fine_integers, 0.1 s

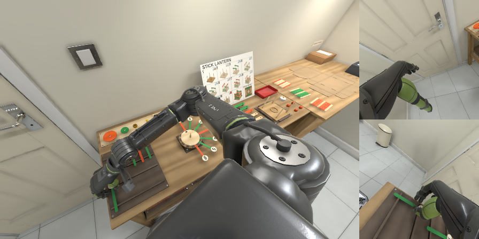R 362 60 37, 1 5 -100, 22 97 5, 14, tips 15 32 124, 24 61 125, 6 61 126, -10 40 67, -21 39 60. L 325 494 344, 0 0 -100, -100 0 0, 96, tips 15 12 123, 21 -106 124, 4 -106 125, -13 -107 122, -28 -104 102. Base. Head -41 48. Camera 81 -49 606, 50 -44 -74, -66 -75 0
36172,5987,3700,3435,31173,859,1425,1504,3207,12387,2358,6115,12508,626,6148,12555,-973,4004,6657,-2122,3924,5978,32460,49394,34362,22187,-22203,1,9600,1503,1198,12309,2112,-10565,12424,397,-10618,12530,-1256,-10691,12154,-2815,-10437,10222,0,0,0,-7167,8366

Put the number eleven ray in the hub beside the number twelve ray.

36149,5944,2340,3427,31172,856,1446,1513,3152,12388,2361,6128,12531,627,6207,12509,-964,4007,6625,-2078,3926,5958,32460,49384,34369,22185,-22201,2,9600,1502,1196,12309,2112,-10564,12424,397,-10618,12530,-1257,-10692,12154,-2816,-10437,10222,-3,-4,-3,-7163,8366
